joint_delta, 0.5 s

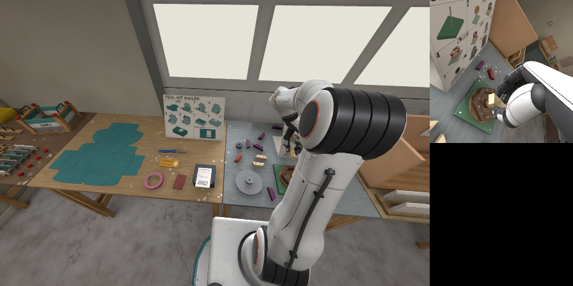R joints 8 18 104 -65 87 71, 521 -196 205, -26 3 -97, -4 -100 -1, 17, tips 22 47 176, 33 85 178, 8 85 177, -14 61 79, -31 59 72. Torso joints 576. Base. Camera 19 163 799, 65 6 -76, 9 -100 0

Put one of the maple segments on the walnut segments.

R645550444528692604486t501512497i499494498m500494498r500500499l501499501 B500500500
